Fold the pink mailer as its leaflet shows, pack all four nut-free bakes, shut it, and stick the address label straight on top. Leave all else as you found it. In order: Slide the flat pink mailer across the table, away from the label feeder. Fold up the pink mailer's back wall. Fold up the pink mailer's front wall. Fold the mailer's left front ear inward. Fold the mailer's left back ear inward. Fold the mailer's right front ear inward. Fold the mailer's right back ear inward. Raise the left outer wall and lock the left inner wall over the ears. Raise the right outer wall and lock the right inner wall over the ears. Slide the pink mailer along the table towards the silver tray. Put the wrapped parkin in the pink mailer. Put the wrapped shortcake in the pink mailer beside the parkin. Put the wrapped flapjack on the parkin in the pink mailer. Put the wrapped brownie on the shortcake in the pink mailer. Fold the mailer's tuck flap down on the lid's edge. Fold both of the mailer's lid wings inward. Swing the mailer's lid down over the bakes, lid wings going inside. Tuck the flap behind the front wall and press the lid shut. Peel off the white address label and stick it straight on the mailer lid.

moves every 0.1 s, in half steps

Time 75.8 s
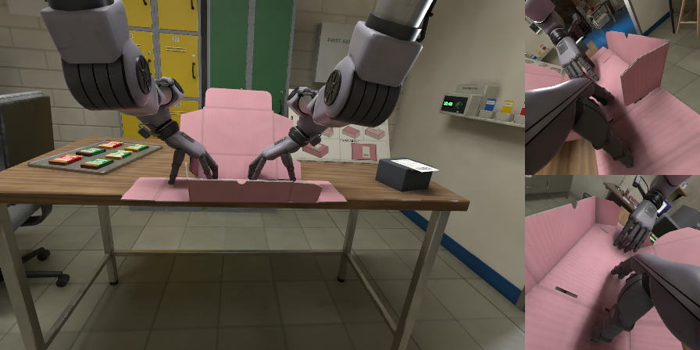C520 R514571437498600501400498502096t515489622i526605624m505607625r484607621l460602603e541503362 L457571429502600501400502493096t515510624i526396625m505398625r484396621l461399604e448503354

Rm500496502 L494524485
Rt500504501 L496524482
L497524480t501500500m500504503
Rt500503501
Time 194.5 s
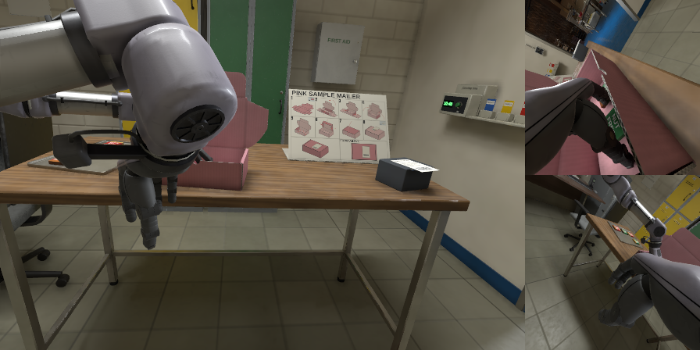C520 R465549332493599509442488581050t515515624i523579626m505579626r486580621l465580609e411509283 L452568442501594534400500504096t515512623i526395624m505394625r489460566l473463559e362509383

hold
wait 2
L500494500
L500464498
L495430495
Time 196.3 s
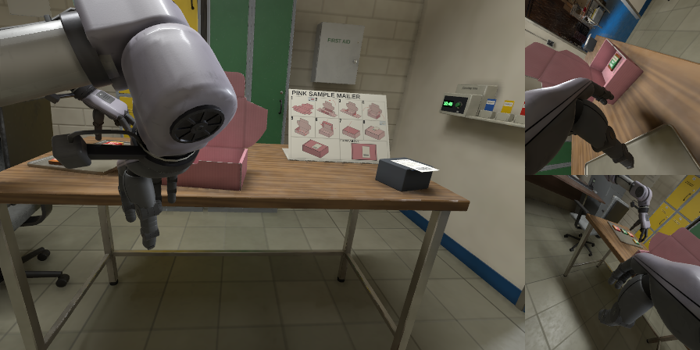C520 R465549332493599509442488581050t515515624i523579626m505579626r486580621l465580609e411509283 L395549453500595532400500501096t515512623i526395624m505394625r489460566l473463559e301504400

L434518604496518499500
L453516614498514499500
L469514627500510500500
L480514632500510500500
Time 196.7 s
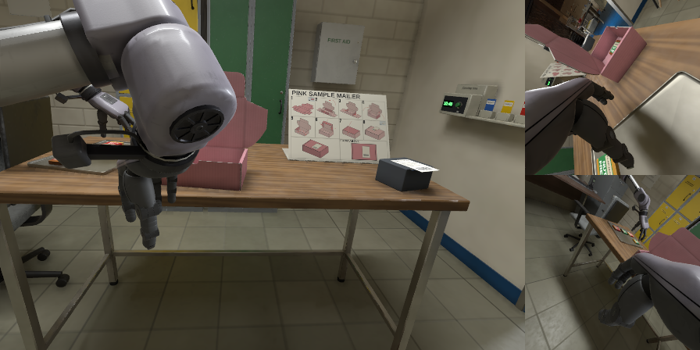C520 R465549332493599509442488581050t515515624i523579626m505579626r486580621l465580609e411509283 L386553477503595531401500511096t515512623i526395624m505394625r489460566l473463559e293485424

L484514631500510500500
L484514629500508500500
L484514631500508500500
L486512621500508500500
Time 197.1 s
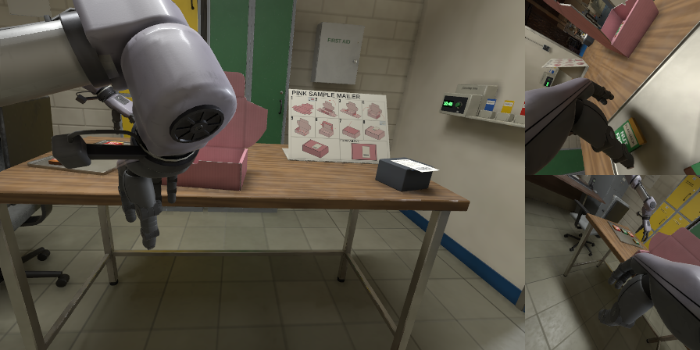C520 R465549332493599509442488581050t515515624i523579626m505579626r486580621l465580609e411509283 L383555504506595530401501517096t515512623i526395624m505394625r489460566l473463559e307483435

L492508578500506500500
hold
hold
hold
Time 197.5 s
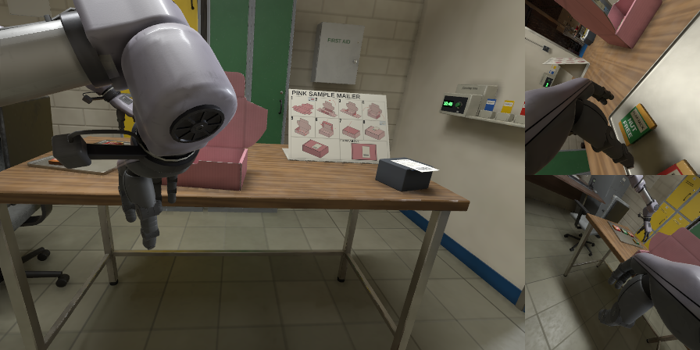C520 R465549332493599509442488581050t515515624i523579626m505579626r486580621l465580609e411509283 L382556511506595530402501519096t515512623i526395624m505394625r489460566l473463559e318483438

hold
hold
L500520498t500498501i499505501m500503500
L497538497500502500500t500494501i499509501m500506500
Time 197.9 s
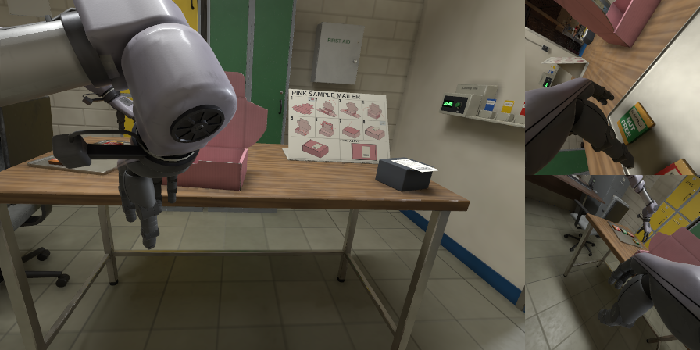C520 R465549332493599509442488581050t515515624i523579626m505579626r486580621l465580609e411509283 L382559511506595530402500519096t515511623i526398625m505396625r489460566l473463559e318483438

L499546496t500491501i499511501m500509500
L500542498t500489501i499510500m500510500
L500540498t500489501i499510500m500511500
L500536498t500493500i499510500m500511500
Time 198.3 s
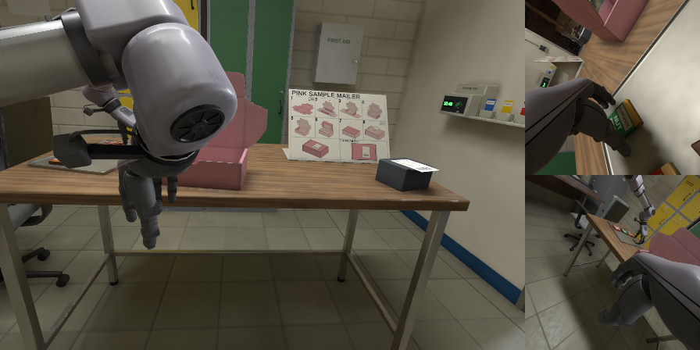C520 R466549332493599509442488581050t515515624i523579626m505579626r486580621l465580609e411509283 L382567510506595530402500520072t515497627i524412626m505409625r489460566l473463559e326486437

L500522500i499511500m500511500
Lt500499498i499511500m500511500
Lt500496500i499510500m500511500
Lt500492500i500504500m500505500
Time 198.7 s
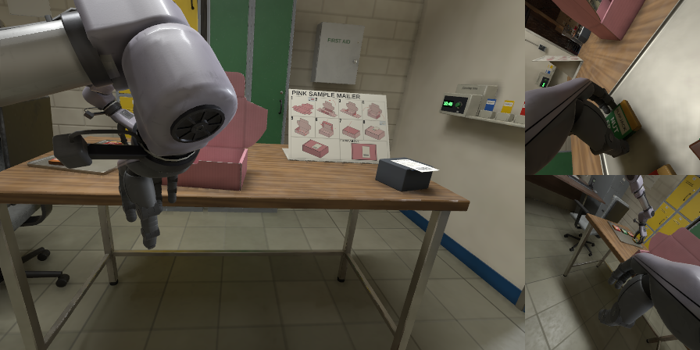C520 R465549332493599509442488581050t515515624i523579626m505579626r486580621l465580609e411509283 L382569510506595530402501520056t515494625i523423626m505422626r489460566l473463559e329486437

Lt500489500i500504500m500505500
Lt500501500i500502500m500501500
Lt500499500i500505499m500504499r500500499l500500499
Lt501496500i499506499m500504499r500500497l500500497
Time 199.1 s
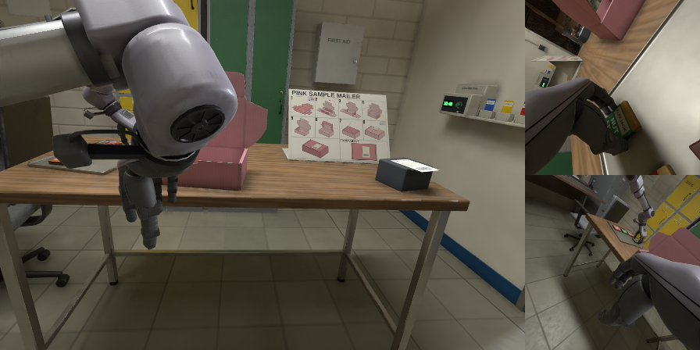C520 R466549332493599509442488581050t515515624i523579626m505579626r486580621l465580609e411509283 L382569510506595530402500520053t515493625i523425625m505425625r489460565l473463559e329486437

Lt501494500
Lt501492500i500505500m500503500r500500497
Lr500500497l500500498
Lm500503499l500500498
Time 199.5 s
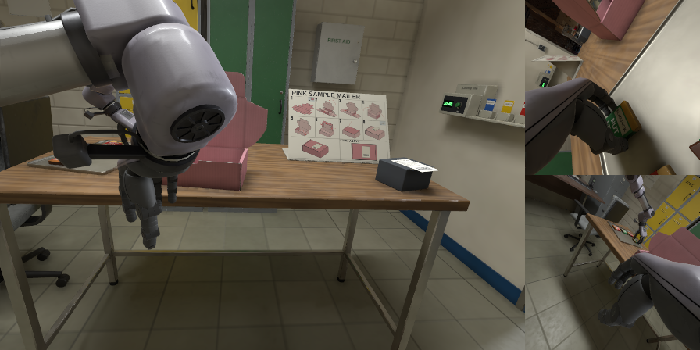C520 R466549332493599509442488581050t515515624i523579626m505579626r486580621l465580609e411509283 L382569510506595530402500520051t515492625i523426626m505426625r489460561l473463556e329486437

Lm500503499r500500497l500500498
hold
L500496498t500492500i500505499r500499498l500499498
L501472487
L503446470
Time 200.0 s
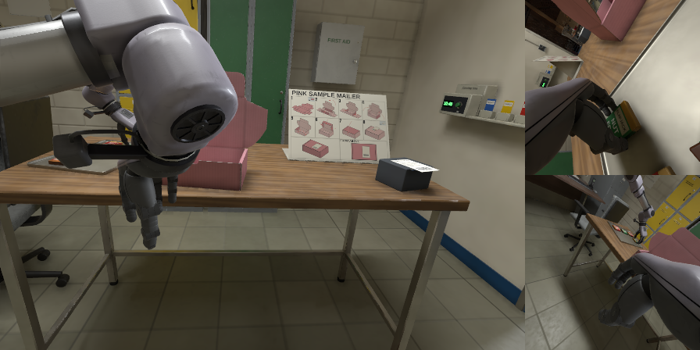C520 R466549332493599509442488581050t515515624i523579626m505579626r486580621l465580609e411509283 L382567509506595530402500520050t515491625i523426626m505427625r488459558l473462553e325487436

L505436441502500501500r500499499l500499499
L508442414500498500500
L514454386500494498500
L517466373500492498500
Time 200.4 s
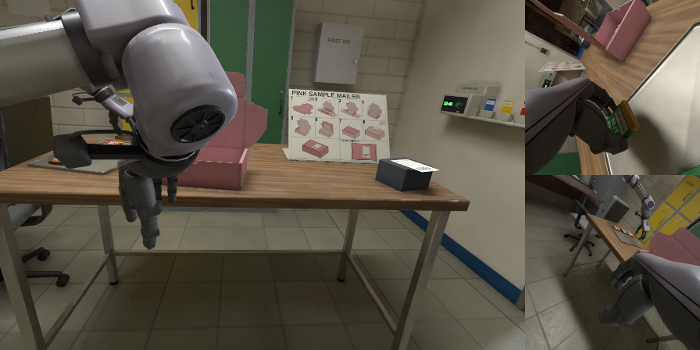C520 R466549332493599509442488581050t515515624i523579626m505579626r486580621l465580609e411509283 L383555493505595531402499517049t514491625i523426626m505427625r488458558l472461552e302482432

L519476364500490498500
L522482361498488499500
L531486369498486499500
L543484379500482500500
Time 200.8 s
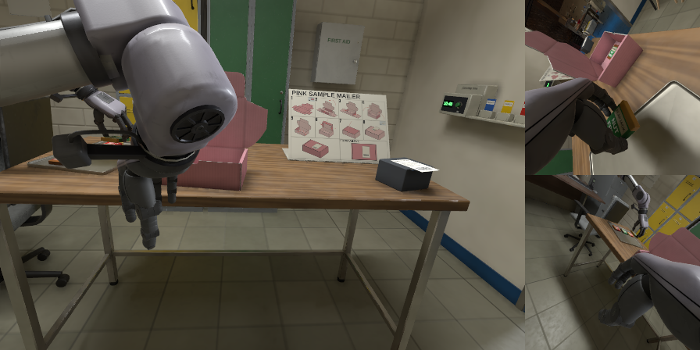C520 R465549332493599509442488581050t515515624i523579626m505579626r486580621l465580609e411509283 L388551466503595531400500509049t514491625i523426626m505428625r488458558l472461552e291487420

L566482390500480500500
L586480403500478500500
L604480420500480500500
L615482429500484500500
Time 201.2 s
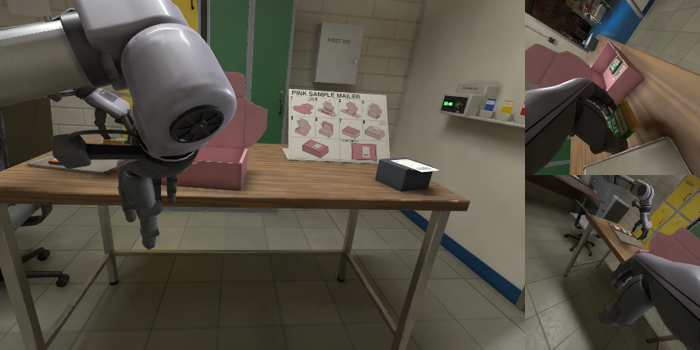C520 R465549332493599509442488581050t515515624i523579626m505579626r486580621l465580609e411509283 L404547445498595531400500494049t514491625i523426626m505428625r488458558l472461552e311510391

L619488449500492500500
L626492468500500500500
L636496484500506500500
L638498494500510500500
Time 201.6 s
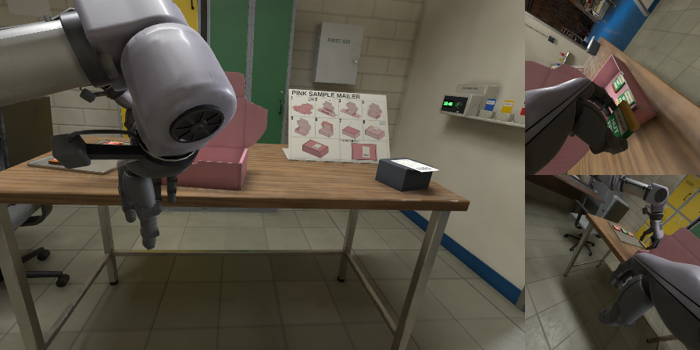C520 R465549332493599509442488581050t515515624i523579626m505579626r486580621l465580609e411509283 L430545437497595531400500492049t514491625i523426626m505428625r488458558l472461552e344514376

L637498498500512500500t502493499m500500501
L635500499500514500500
L626510503500512498500
R500500500 L607524507500510498500
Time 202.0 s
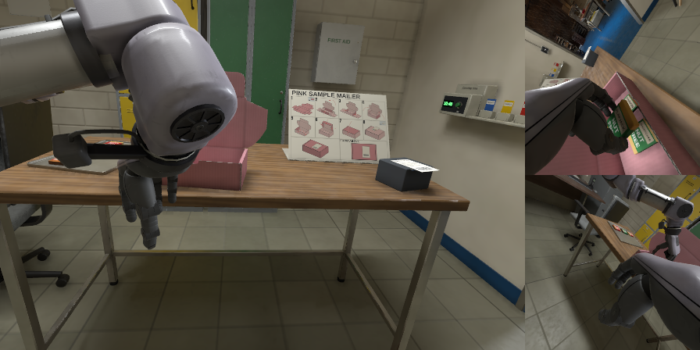C520 R466549332493599509442488581050t515515624i523579626m505579626r486580621l465580609e411509283 L458546437500595531400499501049t516490624i523425626m505427625r488458558l472461552e368507379

L578542516
L554556520501504498500
L529564520
L514562517
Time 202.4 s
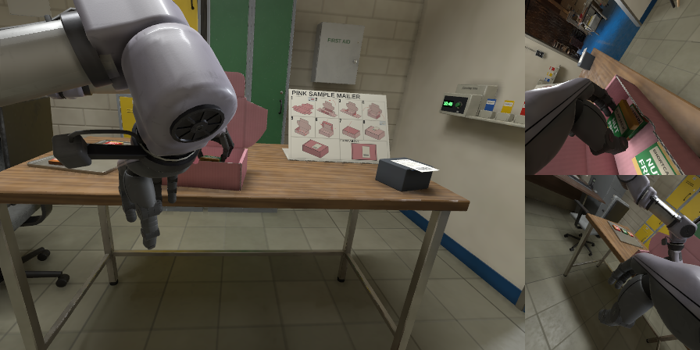C520 R466549332493599509442488581050t515515624i523579626m505579626r486580621l465580609e411509283 L471556440501595531400500505049t516490624i523425626m505427626r488458558l472461552e379500385

L503552512t500494500i500506499
L499542506
L499524502
hold
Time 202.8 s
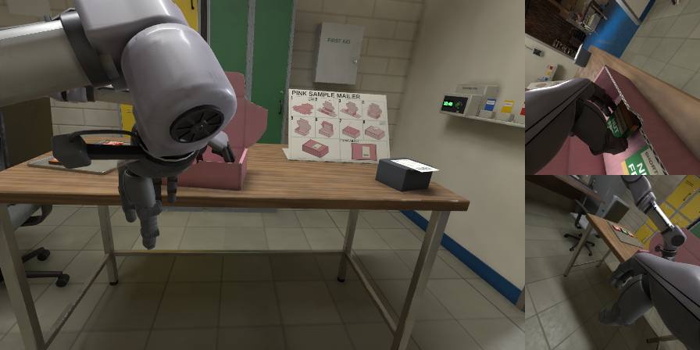C520 R465549332493599509442488581050t515515624i523579626m505579626r486580621l465580609e411509283 L471564441501595531400500504049t515491624i523425626m505427626r488458558l472461552e381499387

hold
hold
Lt500495500i500505499
Lt500498500i500502500
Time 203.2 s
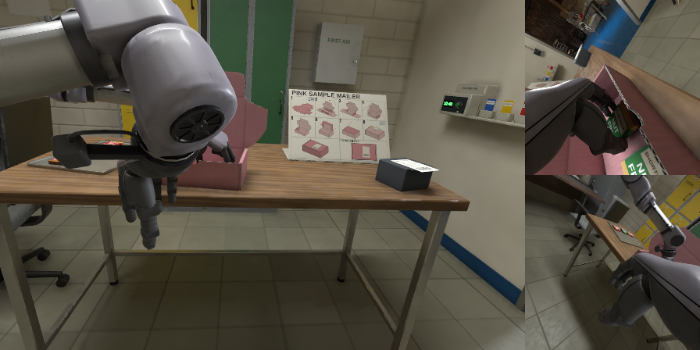C520 R465549332493599509442488581050t515515624i523579626m505579626r486580621l465580609e411509283 L471564441502595531400500504049t515491624i523425626m505427626r488458558l472461552e381499387

Lt500501500i500499500
Lm500499500
Lt500501500i500499500m500498500
Lt500501500i500499500
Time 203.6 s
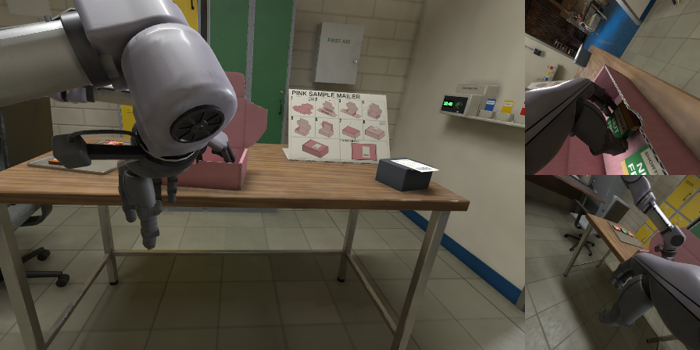C520 R465549332493599509442488581050t515515624i523579626m505579626r486580621l465580609e411509283 L471564441502595531400500504052t515492624i523424626m505427626r488458558l472461552e381499387

Lt500503500i500497500m500496500
Lt500506500i501492500m500492500r500501502l500501502
Lt500508500i501488500m500486500r500501505l500501504
Lt500509500i501487500m500485500r500501506l500501505
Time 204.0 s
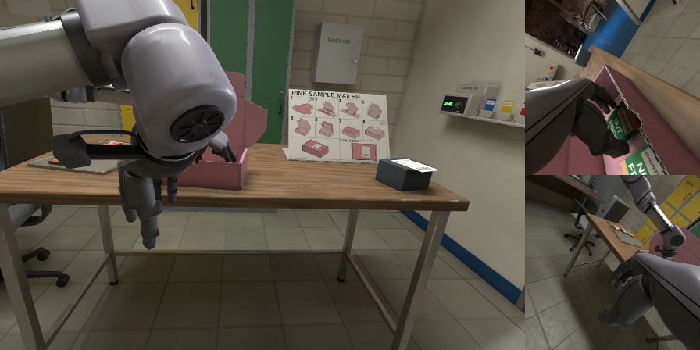C520 R465549332493599509442488581050t515515624i523579626m505579626r486580621l465580609e411509283 L471564441502595531400500504065t515498624i524416626m505418626r488459560l473462554e381499387

Lt500509500i501488499m500486499r500501505l500501505
Lt500510499i501489499m500488499r500500504
Lt501509499i501489500m500489500r500500502
Li501494500m500489500
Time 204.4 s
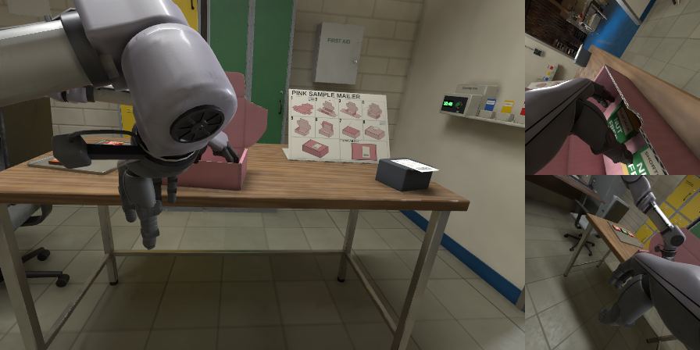C520 R465549332493599509442488581050t515515624i523579626m505579626r486580621l465580609e411509283 L471564441502595531400500504094t515510623i525400625m505401625r489460565l473463559e381499387

Li500496499m500493500r500500501
Li500497499
hold
hold
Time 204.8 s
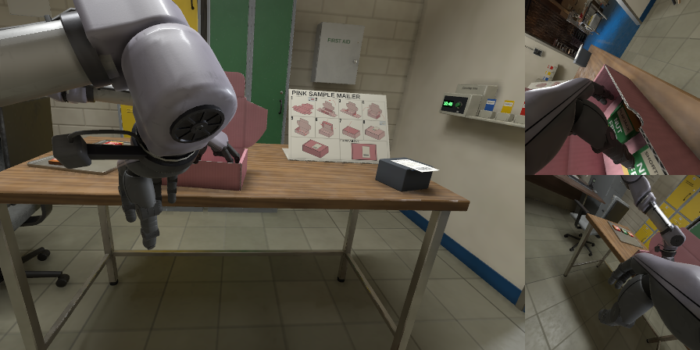C520 R465549332493599509442488581050t515515624i523579626m505579626r486580621l465580609e411509283 L471564441502595531400500504096t516512623i526395624m505394625r489460566l473463559e381499387

Lt500499500
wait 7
L498494499
L492460492
L482424486
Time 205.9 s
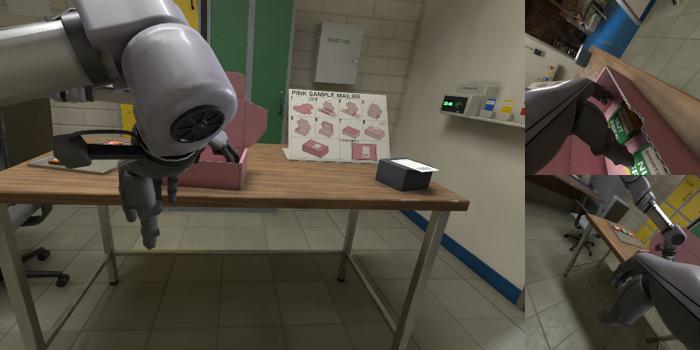C520 R465549332493599509442488581050t515515624i523579626m505579626r486580621l465580609e411509283 L471561441502595531400500504096t516511623i526395624m505394625r489460566l473463559e380500386

L458414481500498500500
L429428480499494502500
L398454485499492502500
L375474493500490500500
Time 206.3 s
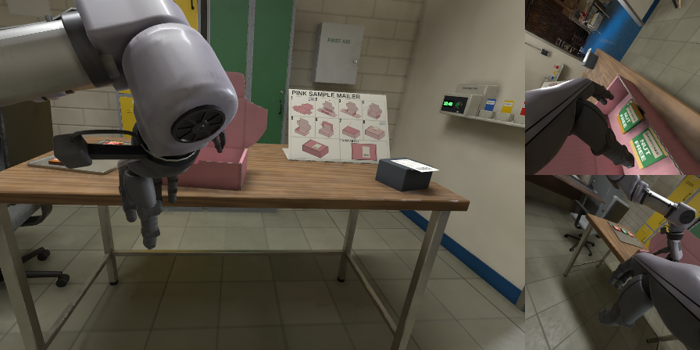C520 R466549332493599509442488581050t515515624i523579626m505579626r486580621l465580609e411509283 L458546437501595531400500501096t516511623i526395624m505394625r489460566l473463559e368507379

L362492500500488500500
L355498504500486502500
L358502507499488502500
L361504511497490503500
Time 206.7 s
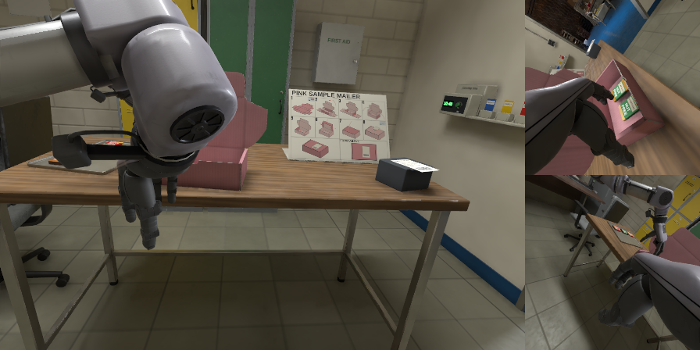C520 R465549332493599509442488581050t515515624i523579626m505579626r486580621l465580609e411509283 L429545437499595531400501493096t516511623i526395624m505394625r489460566l473463559e343514376

L365508528492496502500
L369512548488504501500
L380516568482512500500
L393518577477516499500
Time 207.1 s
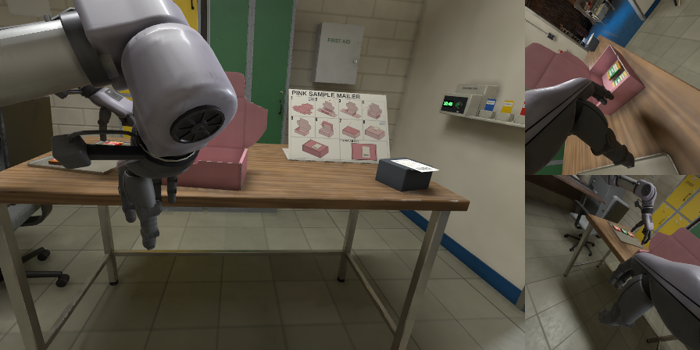C520 R465549332493599509442488581050t515515624i523579626m505579626r486580621l465580609e411509283 L403547445499597523400500495096t516511623i526395624m505394625r489460566l473463559e308508397

L402518581479518499500
L403518583482518500500
L408516580488514501500
L413514576494510499500
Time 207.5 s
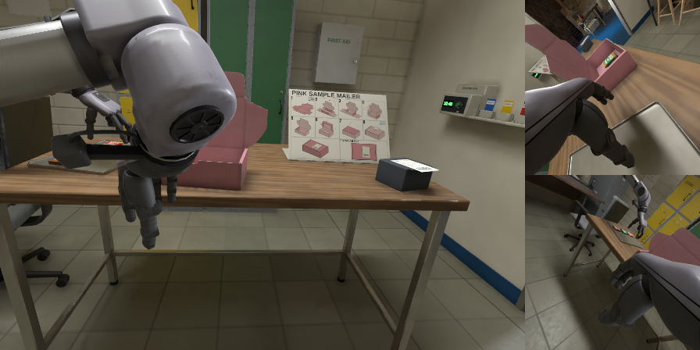C520 R465549332493599509442488581050t515515624i523579626m505579626r486580621l465580609e411509283 L383551461500599511400500507096t516511623i526395624m505394625r489460566l473463559e288478428

L418514571498508499500
L422512568500508500500
L420512570500506502500
L422512570499506502500
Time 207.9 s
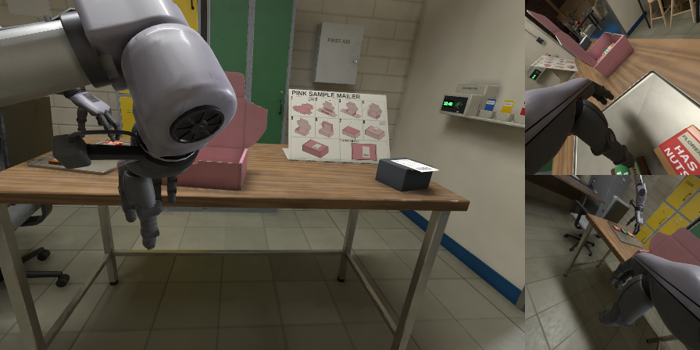C520 R465549332493599509442488581050t515515624i523579626m505579626r486580621l465580609e411509283 L367554475501599511401500512096t516511623i526395624m505394625r489460566l473463559e288456441

L420514568498506500500
L425510563500508498500
L446508542
L479502517
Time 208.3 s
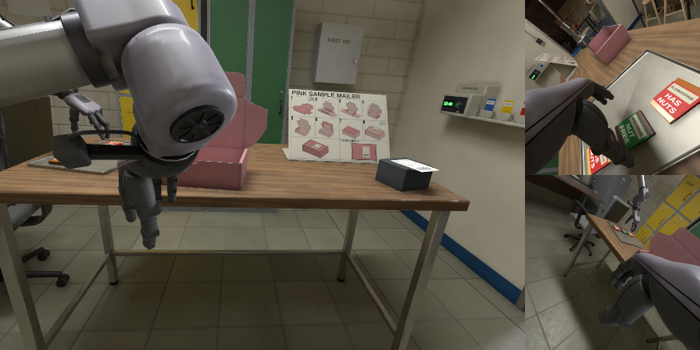C520 R465549332493599509442488581050t515515624i523579626m505579626r486580621l465580609e411509283 L352556488502599511401500517096t516511623i526395624m505394625r489460566l473463559e291453444

L498502500
hold
hold
hold
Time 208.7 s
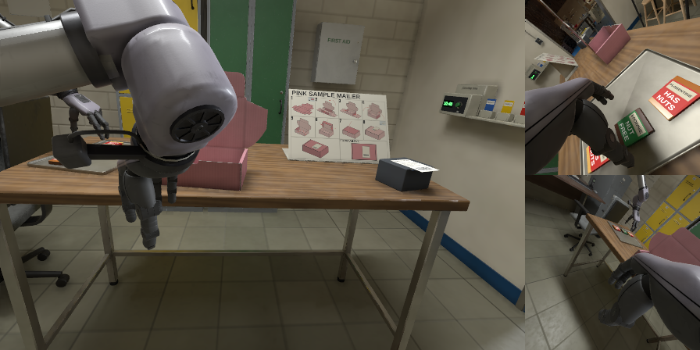C520 R465549332493599509442488581050t515515624i523579626m505579626r486580621l465580609e411509283 L352556488502599510401500517096t516511623i526395624m505394625r489460566l473463559e291453444

hold
hold
L500500498
hold
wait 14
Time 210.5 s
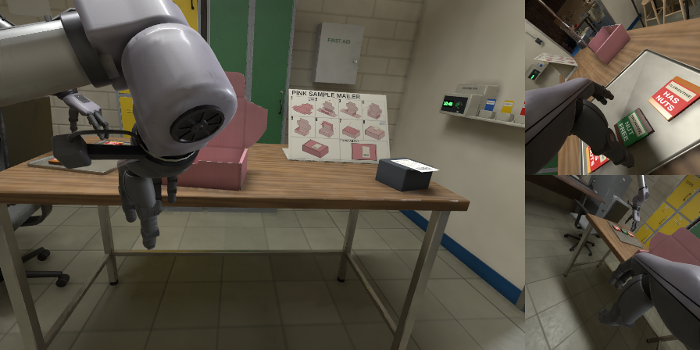C520 R465549332493599509442488581050t515515624i523579626m505579626r486580621l465580609e411509283 L352556488502599511401500517096t516511623i526395624m505394625r489460566l473463559e291453444

L500518500500502500500t499492501i499507501m500504500
L500536498500504500500t499488501i499511501m500507500
L501546496t500486501i499512501m500510500
L500544498500502500500t500488500i499511500m500510500
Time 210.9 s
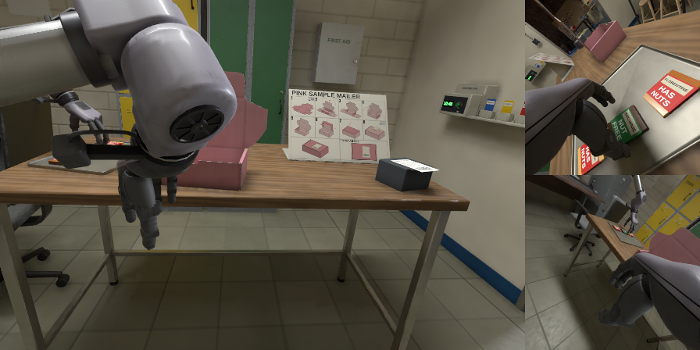C520 R465549332493599509442488581050t515515624i523579626m505579626r486580621l465580609e411509283 L352563488502599510402500518079t515499624i525407625m505403625r489460566l473463559e291463440

L500540500t500489500i499510500m500511500
L500536500t500489500i499511500m500511500
L500522500t500489500i499511500m500511500
L500508500t500489500i499511500m500511500
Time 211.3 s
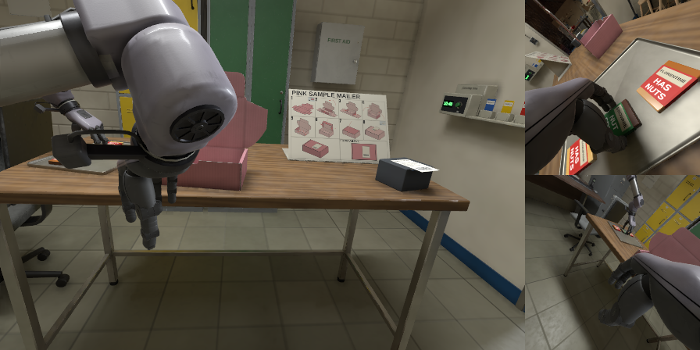C520 R465549332493599509442488581050t515515624i523579626m505579626r486580621l465580609e411509283 L352569488502599510402500519054t515487624i524419625m505416625r489460566l473463559e293472436

Lt500502500i500499500m500511500
Lt501500500i500501500m500499500
Lt501494500i500502500m500499500r500500498l500500499
Lt501490499i500504499r500500497l500500497
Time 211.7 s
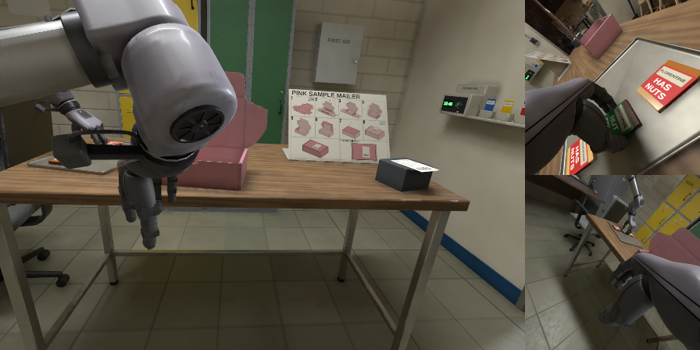C520 R465549332493599509442488581050t515515624i523579626m505579626r486580621l465580609e411509283 L352569488502599510402500519053t515487624i524419626m505418625r489460565l473463559e293472436

Lm500503499
Lt500493499i500505499m500504499r500500497
Li500506500r500500497l500500498
Ll500500498
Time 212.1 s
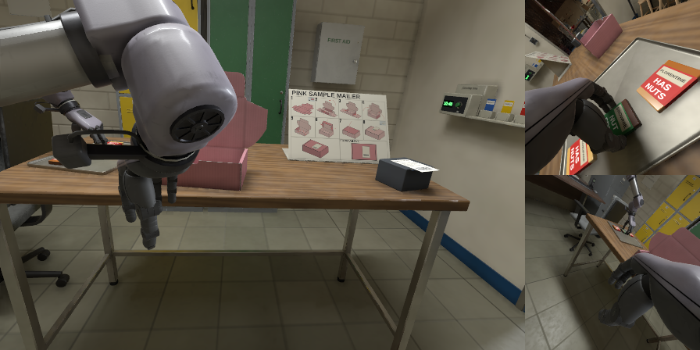C520 R465549332493599509442488581050t515515624i523579626m505579626r486580621l465580609e411509283 L352569488502599510402500519052t515487624i524420625m505419625r489460561l473463555e293472436

Lr500500497l500500498
hold
L502496500r500499498l500499499
L507472494
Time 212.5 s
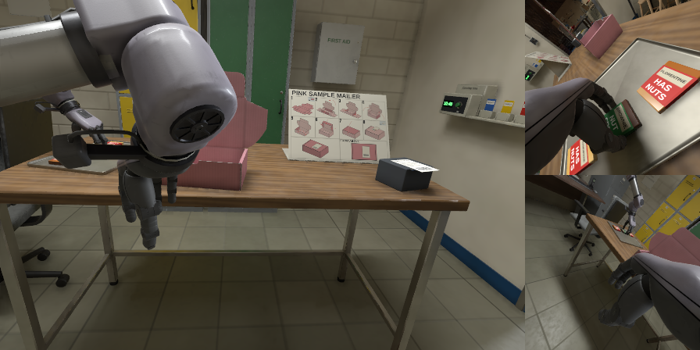C520 R465549332493599509442488581050t515515624i523579626m505579626r486580621l465580609e411509283 L352568488502599510402500519052t515487624i524420625m505419625r488459559l473462554e293472436

L516448488
L531438474r500499499l500499499
L548442460
L561456446500498500500
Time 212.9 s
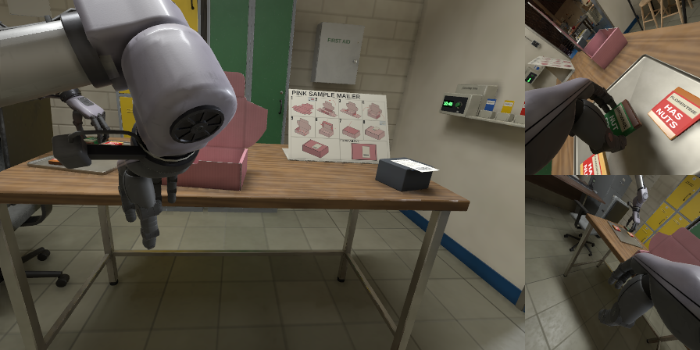C520 R465549332493599509442488581050t515515624i523579626m505579626r486580621l465580609e411509283 L359556482502599511402500519052t515487624i524420625m505419625r488458558l473461553e289457441

L568468441500494500500
L575478435498492500500
L576484432498490499500
L579488434500488498500
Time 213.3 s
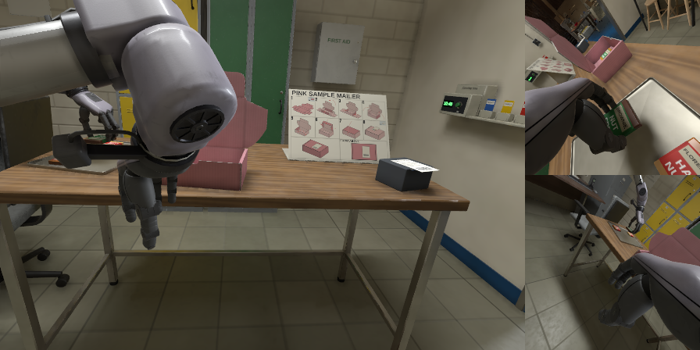C520 R465549332493599509442488581050t515515624i523579626m505579626r486580621l465580609e411509283 L375552468501600510401500513052t515487624i524420625m505419625r488458558l473461553e287461438

L581488433501488498500
L578488438502488500500
L578486438502486500500
L578486438500486500500
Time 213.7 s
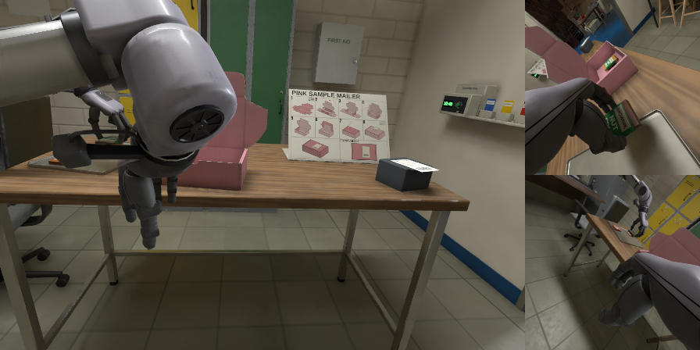C520 R465549332493599509442488581050t515515624i523579626m505579626r486580621l465580609e411509283 L391549455500599510400500503052t515487624i524420625m505419625r488458558l473461553e291485423

L579486436500484500500
L580484438500484500500
L580484438500484500500
L582486448500488500500
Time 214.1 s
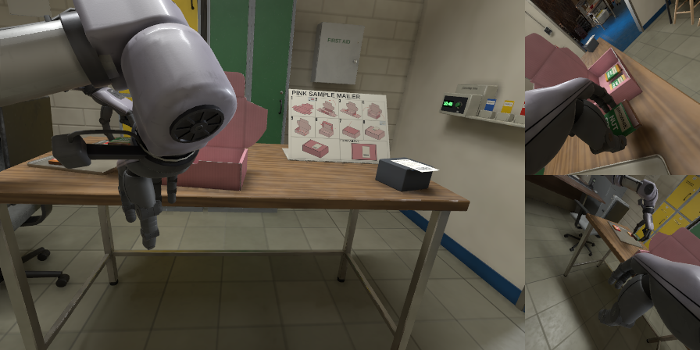C520 R465549332493599509442488581050t515515624i523579626m505579626r486580621l465580609e411509283 L407546442499599510400500492052t515487624i524420625m505419625r488458558l473461553e309506402

L588490456
L592494474502502500500
L598496487500508500500
L602498496500512500500
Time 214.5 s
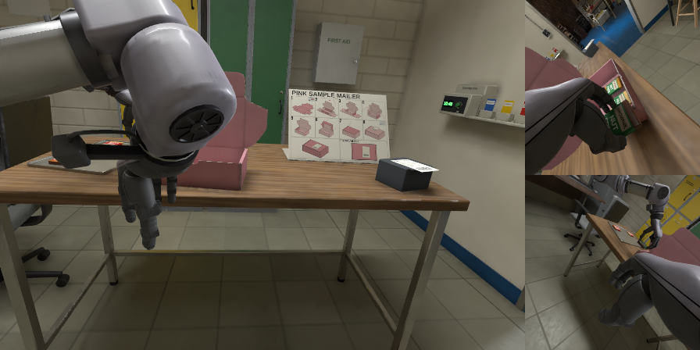C520 R465549332493599509442488581050t515515624i523579626m505579626r486580621l465580609e411509283 L426545437499600510400500494052t515487624i524420625m505419625r488458558l473461553e334513389

L601500501500514500500
L594510504502514500500
L582520509502512500500
L563540516
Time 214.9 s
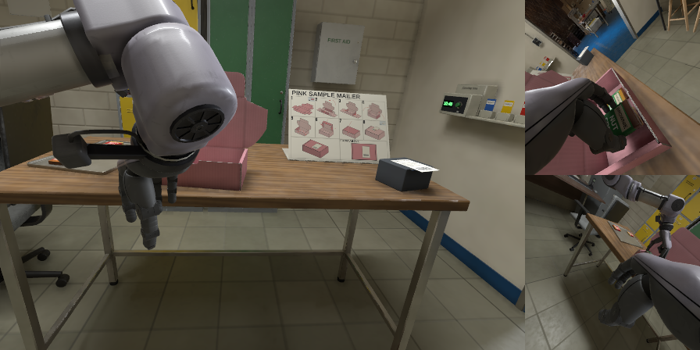C520 R465549332493599509442488581050t515515624i523579626m505579626r486580621l465580609e411509283 L445548438500599511400500503052t515487624i524420625m505419625r488458558l473461553e355510389

L548554519500504498500
L529564518
L516560515
L506552509
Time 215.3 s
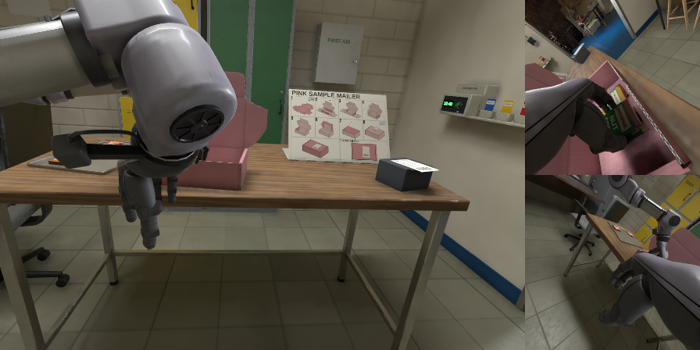C520 R465549332493599509442488581050t515515624i523579626m505579626r486580621l465580609e411509283 L451560441500599510400500505052t515487624i524420625m505419625r488458558l473461553e362508392

L501540504
L498522500
hold
hold
